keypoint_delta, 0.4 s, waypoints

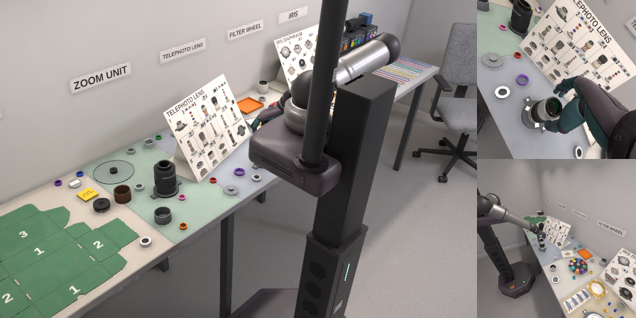R 139 923 1500, -1 100 0, -97 0 23, 62, tips 14 8 124, 24 85 126, 6 85 126, -10 43 57, -22 41 51. Base. Camera 1056, 2 57 82, 100 -3 0

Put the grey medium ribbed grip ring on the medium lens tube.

R447472449505500558497500441t501495500i500505500m501506500r500497508l501498507 B500500500
